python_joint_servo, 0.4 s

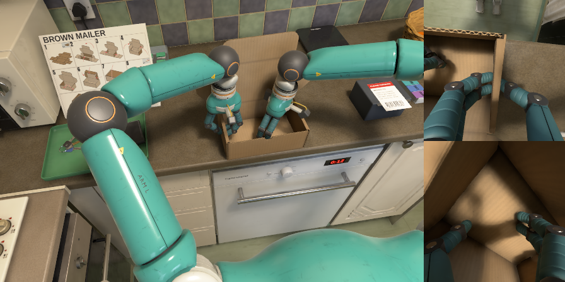R joints 143 50 -106 95 -61 68 106, 516 -38 964, 6 10 -99, -75 66 2, 74, tips 0 -47 145, 12 44 146, -12 45 147. L joints 147 57 -108 96 -58 78 152, 502 107 999, 0 1 -100, -5 100 1, 3, tips 0 12 143, 12 -8 144, -12 -9 144. Torso joints 392. Base. Camera -15 184 1617, 62 -5 -79, -14 -99 -5
right.servo_j([2.492, 0.878, -1.846, 1.654, -1.059, 1.188, 1.846])
right.gripper.move(0.074)
right.move_thumb(0.000, -0.047, 0.145)
right.move_index(0.012, 0.044, 0.146)
right.move_middle(-0.012, 0.045, 0.147)
left.servo_j([2.571, 0.999, -1.890, 1.681, -1.004, 1.364, 2.650])
left.gripper.move(0.003)
left.move_thumb(0.000, 0.012, 0.143)
left.move_index(0.012, -0.008, 0.144)
left.move_middle(-0.012, -0.009, 0.144)
torso.move(0.392)
base.move(0.000, 0.000, 0.000)

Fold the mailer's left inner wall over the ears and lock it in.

right.servo_j([2.478, 0.870, -1.858, 1.661, -1.073, 1.168, 1.855])
right.move_thumb(0.000, -0.045, 0.146)
right.move_index(0.012, 0.045, 0.148)
left.servo_j([2.555, 1.030, -1.875, 1.685, -0.989, 1.342, 2.621])
left.gripper.move(0.008)
left.move_thumb(0.000, 0.015, 0.143)
left.move_index(0.012, -0.012, 0.144)
left.move_middle(-0.012, -0.012, 0.144)
